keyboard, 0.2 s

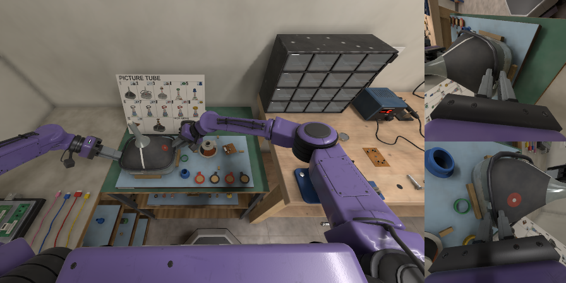R -160 568 391, -73 68 -4, -68 -73 -3, 17. L -410 567 334, 73 68 4, -68 73 -4, 17. Base. Camera 1402, 0 81 58, 100 0 0

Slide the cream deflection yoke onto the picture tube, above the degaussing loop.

-
